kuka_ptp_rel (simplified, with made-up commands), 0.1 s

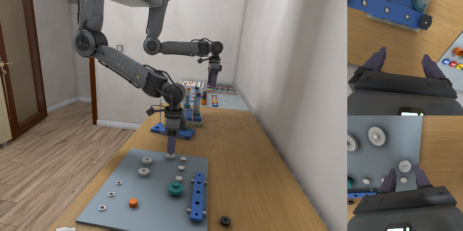R joints -13 2 -8 83 0 -71 -14, 323 -207 58, 0 0 -100, -39 92 0, 48. L joints -14 -6 25 112 3 -97 -4, 310 386 222, 0 0 -100, -42 91 0, 94. Torso joints 710. Base. Camera 611 -888 428, -37 88 -31, 91 41 6

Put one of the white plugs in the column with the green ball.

R: PTP_REL {A1 0.11, A2 -0.01, A3 0.03, A4 -0.22, A5 -0.03, A6 0.12, A7 -0.01}
